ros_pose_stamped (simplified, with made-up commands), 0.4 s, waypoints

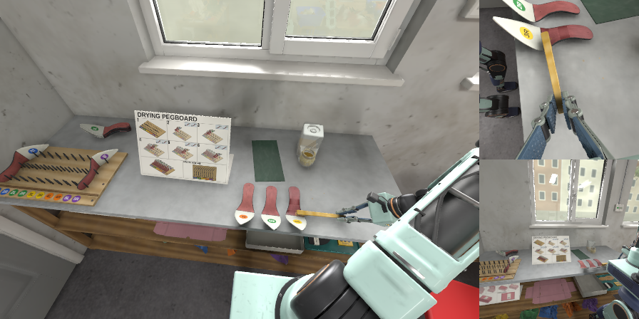R 374 -223 37, 20 51 -84, 97 0 23, 13. Base. Head 6 49. Camera -2 143 758, 66 7 -75, 10 -99 0
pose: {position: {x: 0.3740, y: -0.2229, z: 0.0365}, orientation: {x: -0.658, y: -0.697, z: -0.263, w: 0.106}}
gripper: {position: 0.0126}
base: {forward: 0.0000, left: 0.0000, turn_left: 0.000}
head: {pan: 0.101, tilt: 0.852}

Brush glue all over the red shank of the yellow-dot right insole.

pose: {position: {x: 0.3748, y: -0.1813, z: 0.0392}, orientation: {x: -0.658, y: -0.697, z: -0.263, w: 0.105}}
gripper: {position: 0.0087}
base: {forward: 0.0000, left: 0.0001, turn_left: 0.000}
head: {pan: 0.098, tilt: 0.850}
